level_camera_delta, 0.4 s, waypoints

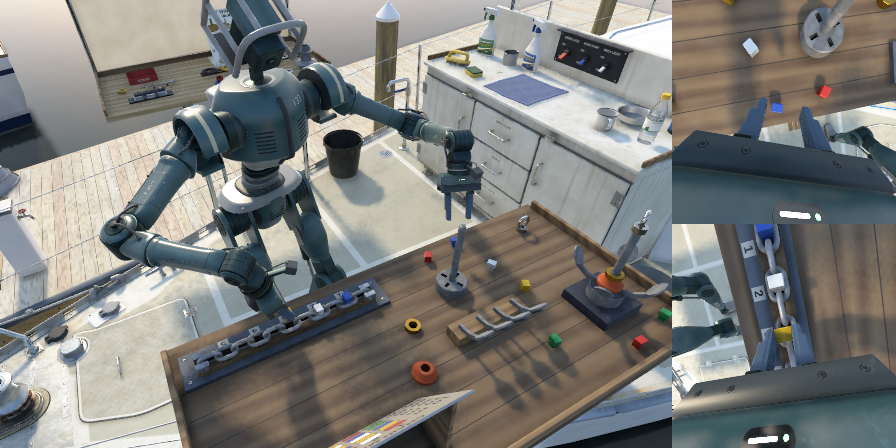R -145 826 665, 36 91 19, 46 0 -89, 23. L 322 794 968, 3 91 -41, -100 0 -8, 46. Base. Camera 913, -2 64 76, 100 3 0

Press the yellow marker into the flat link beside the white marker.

R500526499500499500477 L500500500
